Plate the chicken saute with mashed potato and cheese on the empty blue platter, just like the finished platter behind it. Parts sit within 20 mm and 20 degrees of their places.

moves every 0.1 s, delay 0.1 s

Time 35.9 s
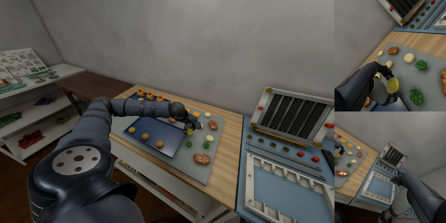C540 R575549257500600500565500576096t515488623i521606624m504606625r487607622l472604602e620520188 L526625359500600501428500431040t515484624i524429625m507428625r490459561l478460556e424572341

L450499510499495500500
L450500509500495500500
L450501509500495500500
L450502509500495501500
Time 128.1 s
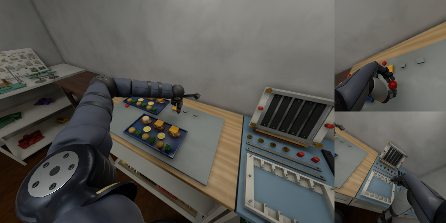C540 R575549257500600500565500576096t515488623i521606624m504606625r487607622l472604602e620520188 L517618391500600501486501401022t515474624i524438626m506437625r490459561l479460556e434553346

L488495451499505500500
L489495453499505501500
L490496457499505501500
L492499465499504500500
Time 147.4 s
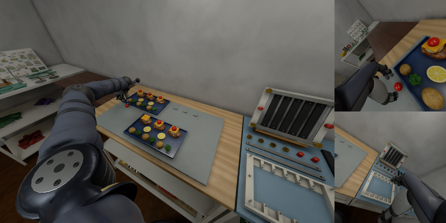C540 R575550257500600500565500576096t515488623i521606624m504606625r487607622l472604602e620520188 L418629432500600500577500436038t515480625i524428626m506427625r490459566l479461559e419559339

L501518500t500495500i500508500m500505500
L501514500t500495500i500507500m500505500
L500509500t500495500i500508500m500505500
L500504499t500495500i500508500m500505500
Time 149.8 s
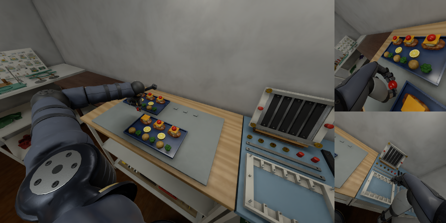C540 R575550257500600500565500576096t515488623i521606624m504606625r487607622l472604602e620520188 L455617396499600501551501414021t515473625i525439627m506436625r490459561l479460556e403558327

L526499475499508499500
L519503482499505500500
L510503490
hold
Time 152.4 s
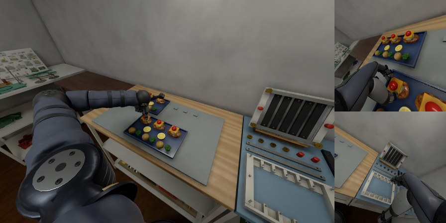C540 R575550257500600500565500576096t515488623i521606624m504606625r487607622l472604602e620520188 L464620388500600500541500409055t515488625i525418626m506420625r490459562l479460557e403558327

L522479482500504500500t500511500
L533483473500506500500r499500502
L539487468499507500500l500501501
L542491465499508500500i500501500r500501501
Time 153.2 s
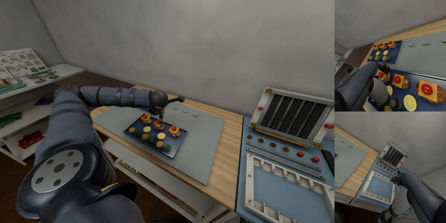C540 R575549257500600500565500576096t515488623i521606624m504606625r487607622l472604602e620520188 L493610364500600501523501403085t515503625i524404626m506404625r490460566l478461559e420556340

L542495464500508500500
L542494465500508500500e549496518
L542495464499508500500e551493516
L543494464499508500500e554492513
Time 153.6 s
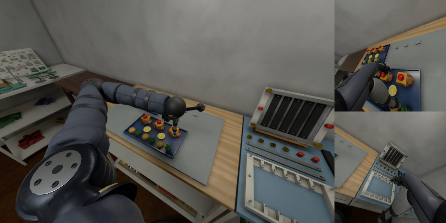C540 R575549257500600500565500576096t515488623i521606624m504606625r487607622l472604602e620520188 L511607349500600501512501401085t515503625i524404626m506404625r490460566l478461559e440554348

L543494464500508500500e556481509
L541496466500508500500e557470502
L538496468500507500500e553468497
L531499473500506500500e545478494
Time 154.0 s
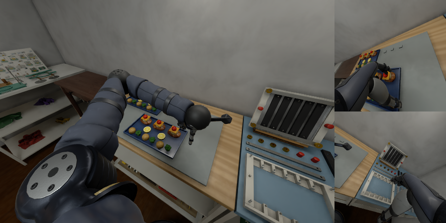C540 R575550257500600500565500576096t515488623i521606624m504606625r487607622l472604602e620520188 L529605334500600501500501400085t515503625i524404626m506404625r490460566l478461559e464544350

L523503480499505499500e532483493
L513503489e518490495
hold
L500500500500500500500
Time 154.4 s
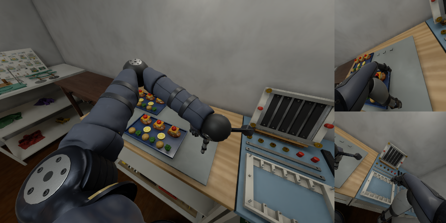C540 R575550257500600500565500576096t515488623i521606624m504606625r487607622l472604602e620520188 L538606326500600500495500400085t515503625i524404626m506404625r490460566l478461559e473539348

hold
hold
hold
hold
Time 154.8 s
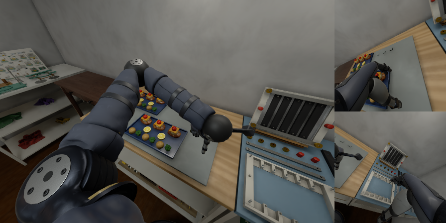C540 R575550257500600500565500576096t515488623i521606624m504606625r487607622l472604602e620520188 L538606327500600500495500400085t515503625i524404626m506404625r490460566l478461559e473540348

hold
hold
hold
hold
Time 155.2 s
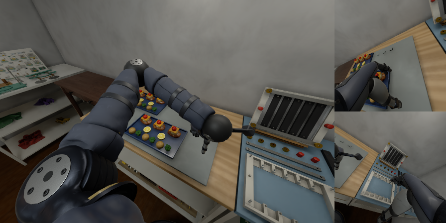C540 R575550257500600500565500576096t515488623i521606624m504606625r487607622l472604602e620520188 L538606327500600500495500400085t515503625i524404626m506404625r490460566l478461559e473540348

hold
hold
hold
hold
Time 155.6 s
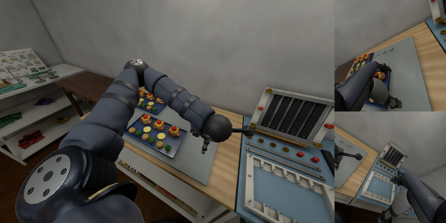C540 R575550257500600500565500576096t515488623i521606624m504606625r487607622l472604602e620520188 L538606327500600500495500400085t515503625i524404626m506404625r490460566l478461559e473540348

done
